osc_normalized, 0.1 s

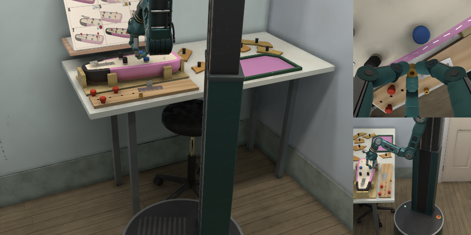R 193 -373 933, 0 0 -100, -75 66 0, 10, tips 0 -13 152, 12 7 151, -11 6 152. Base. Camera 8 1238 1549, 2 -87 -49, -100 -2 1

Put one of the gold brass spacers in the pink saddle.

[-0.054, -0.121, 0.017, 0.000, 0.000, 0.000, 0.84, 0.000, 0.000, 0.000, 0.000, 0.000, 0.000, 0.000, 0.000, 0.000, 0.000, 0.000, 0.000]
